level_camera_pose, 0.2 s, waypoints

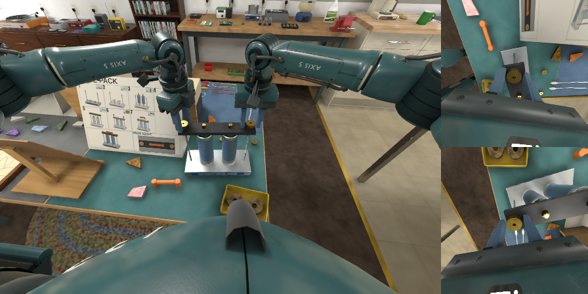R 94 358 412, 0 100 0, -100 0 2, 38. L -116 355 410, 0 100 0, 40 0 92, 36. Base. Head 6 49. Camera 1380, 0 75 66, 100 0 0
R524589353500600500400500502038 L471589353500600500540500592036 B500500500 E500500

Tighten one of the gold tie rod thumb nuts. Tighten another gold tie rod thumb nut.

R523589353500600500410500457038 L471589353500600500495500600036 E498499
